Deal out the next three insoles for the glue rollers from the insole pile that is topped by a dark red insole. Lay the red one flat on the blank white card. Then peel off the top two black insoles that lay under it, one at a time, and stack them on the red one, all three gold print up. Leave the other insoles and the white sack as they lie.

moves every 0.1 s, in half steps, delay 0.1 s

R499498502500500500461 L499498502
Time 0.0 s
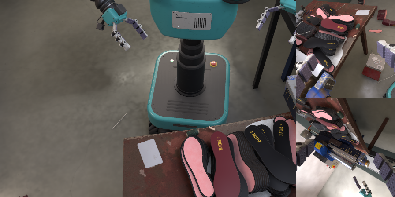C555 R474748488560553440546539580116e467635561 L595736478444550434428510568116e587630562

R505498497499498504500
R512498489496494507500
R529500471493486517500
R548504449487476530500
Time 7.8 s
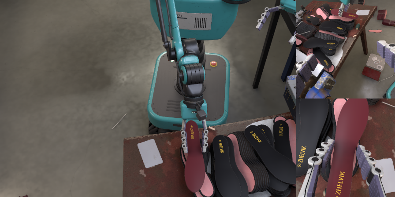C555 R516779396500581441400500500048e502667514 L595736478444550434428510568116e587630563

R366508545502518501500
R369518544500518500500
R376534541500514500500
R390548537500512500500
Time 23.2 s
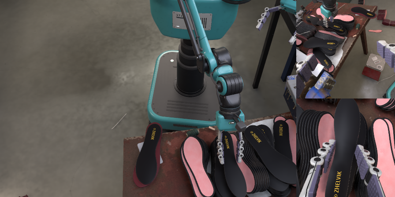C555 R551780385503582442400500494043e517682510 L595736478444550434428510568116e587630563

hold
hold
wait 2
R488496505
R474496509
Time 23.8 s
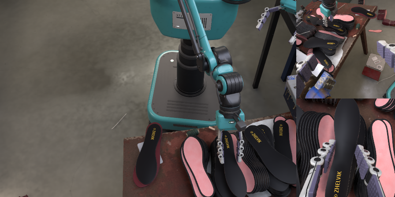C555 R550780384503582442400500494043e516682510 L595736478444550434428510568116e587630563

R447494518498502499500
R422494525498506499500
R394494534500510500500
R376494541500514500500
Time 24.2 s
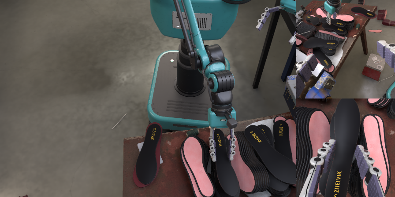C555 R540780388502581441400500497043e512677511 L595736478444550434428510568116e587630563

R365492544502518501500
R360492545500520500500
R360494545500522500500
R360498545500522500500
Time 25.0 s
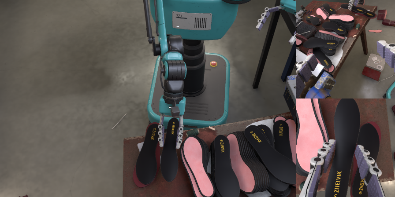C555 R495781402490581443402500518043e495665515 L595736478444550434428510568116e587630563

R401554534
R426566525
R458568515
R479564507
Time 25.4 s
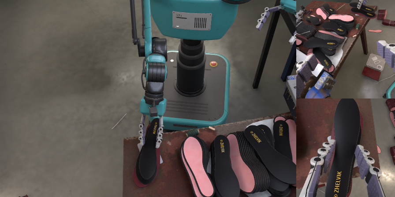C555 R482791406488581443402501522043e489669511 L595736478444550434428510568116e587630563

R493548504
R498532501
R499516502
R499506502500500500524
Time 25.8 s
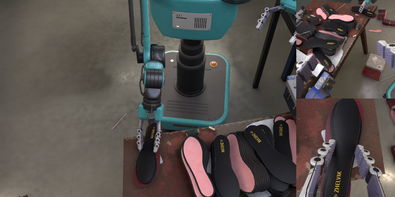C555 R481798406487581443402500522043e489675508 L595736478444550434428510568116e587630563

hold
hold
hold
hold
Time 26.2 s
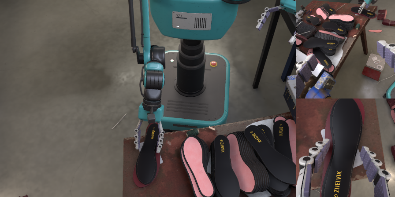C555 R481799406487581443402500522067e489675508 L595736478444550434428510568116e587630563

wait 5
R501496502
hold
hold
R499490502
R499480502
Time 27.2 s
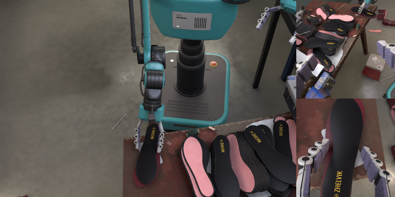C555 R481799406487581443402500522067e489675508 L595736478444550434428510568116e587630563

R499460502
R500442506500502500540
R503422520500502500540
R506412537500500500540
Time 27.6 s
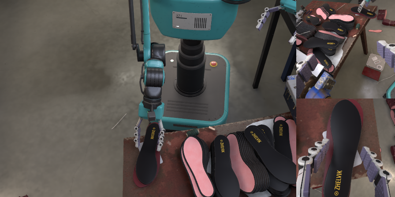C555 R481792407487581443403500522073e489669512 L595736478444550434428510568116e587630563

R507414554500500500533
R509426563
R507444556
R505462541
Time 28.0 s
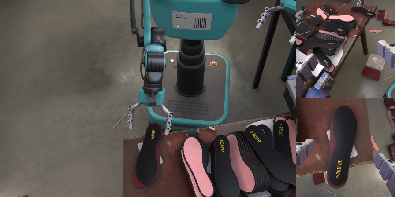C555 R483779415487581443403500522115e490657521 L595736478444550434428510568116e587630563

R502478523
hold
hold
hold
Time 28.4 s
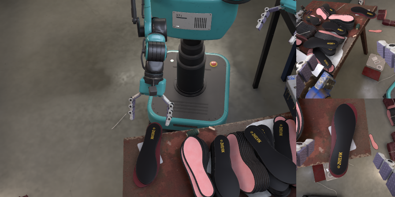C555 R483776419487581443403500523115e490654524 L595736478444550434428510568116e587630563

hold
hold
hold
hold
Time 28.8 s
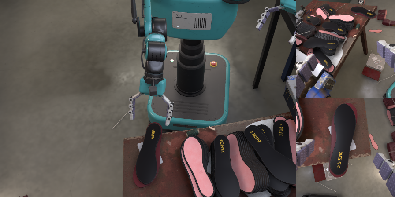C555 R483776419487581443403500523115e490654524 L595736478444550434428510568116e587630563

hold
hold
hold
hold
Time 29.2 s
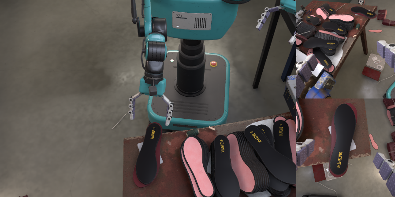C555 R483776419487581443403500523115e490654524 L595736478444550434428510568116e587630563

done
